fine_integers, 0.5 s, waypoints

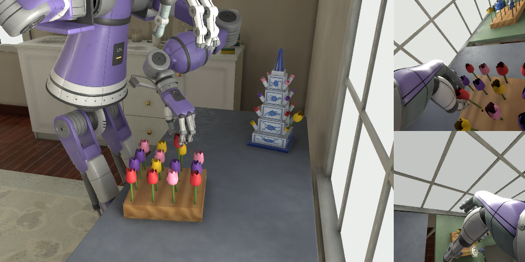R 538 -430 526, 0 0 -100, 97 -26 0, 96, tips 15 -12 123, 21 106 124, 4 106 125, -13 107 122. L 345 -127 180, 7 -2 -100, -94 34 -7, 22, tips 15 -28 124, 24 -65 125, 6 -66 126, -10 -40 64. Base. Camera 836 -944 622, -43 81 -40, 88 47 1
53835,-43012,52614,24877,19117,-6,9600,1494,-1204,12306,2112,10565,12424,394,10634,12532,-1255,10669,12162,34545,-12685,18027,-17759,25396,-890,2240,1502,-2799,12443,2414,-6509,12539,591,-6568,12551,-988,-4001,6411,0,0,0

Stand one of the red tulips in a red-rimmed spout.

53834,-43013,52619,24877,19116,-5,9600,1492,-1200,12307,2112,10562,12425,393,10631,12533,-1256,10666,12164,45077,1686,23365,-19418,24142,3180,1945,1551,-3015,12350,2309,-6353,12521,589,-6575,12548,-990,-4002,6451,5,-7,0
